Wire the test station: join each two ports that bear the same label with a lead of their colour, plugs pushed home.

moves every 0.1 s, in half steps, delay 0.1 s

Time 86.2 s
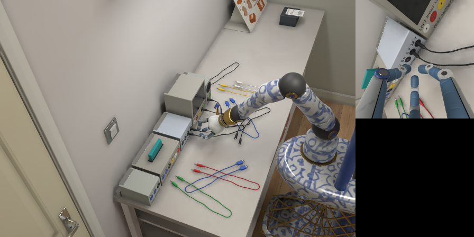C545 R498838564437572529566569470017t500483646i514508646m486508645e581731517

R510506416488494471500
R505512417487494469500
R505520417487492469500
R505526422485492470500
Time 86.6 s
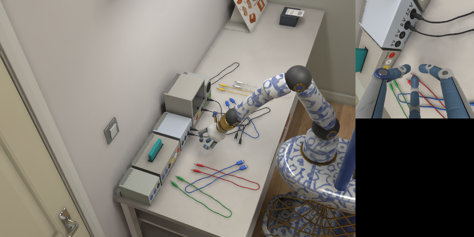C545 R500840546453586520580551468021t500482646i516509646m484509646e586728522

R501532431488494474500
R497538453490496479500
R494538474494498487500e465524496
R495522491e479514494
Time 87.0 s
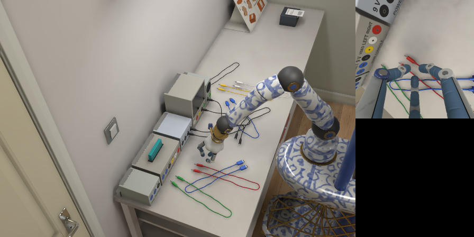C545 R501847532470595511589532468021t500482646i516509646m484509646e579732525

hold
hold
hold
R481522506499500498500
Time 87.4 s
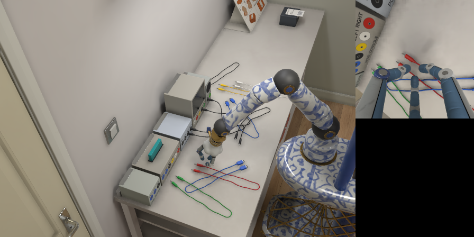C545 R500849530472596510590529468021t500482646i516509646m484509646e576733525

R464540513499502496500
R465546514
R478538508499502498500
R490526503
